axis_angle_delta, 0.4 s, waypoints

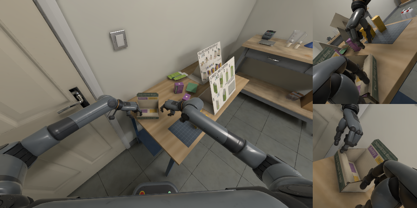R 551 -89 73, 18 19 -96, 62 74 26, 17, tips 16 23 123, 26 70 125, 6 43 75, -13 40 66. L 548 115 57, 6 -18 -98, -30 93 -19, 24, tips 16 -18 124, 26 -74 125, 6 -44 75, -13 -41 67. Base. Camera 125 -4 638, 66 -3 -75, -4 -100 0

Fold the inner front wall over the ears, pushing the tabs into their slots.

right position: 0.0 4.4 0.5; rotation: -0.01 0.01 -1.00 20.1; gripper: 1.8; thumb: 0.0 0.0 0.0; index: 0.0 0.0 0.0; middle: 0.0 0.0 0.0; ring: 0.0 0.0 0.0
left position: -0.1 0.2 -1.2; rotation: 0.89 0.46 -0.03 1.6; gripper: 2.4; thumb: 0.0 0.0 0.0; index: 0.0 0.0 0.1; middle: 0.0 0.0 0.0; ring: 0.0 0.0 0.0
base: 0.0 0.0 0.0
